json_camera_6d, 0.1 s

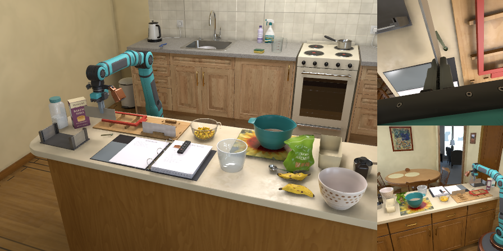R -490 -83 2001, 5 90 44, 39 -42 82, 2. Base. Camera 1851, -4 -90 -44
{"arm": {"position": [-0.490, -0.083, 2.001], "rotation": [-0.920, -0.129, 0.371, 0.389, -0.419, 0.820], "gripper": 0.002}, "base": [0.000, 0.000, 0.000]}

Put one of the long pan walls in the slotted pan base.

{"arm": {"position": [-0.575, -0.078, 2.000], "rotation": [-0.917, -0.142, 0.373, 0.397, -0.413, 0.819], "gripper": 0.000}, "base": [0.000, 0.000, 0.000]}
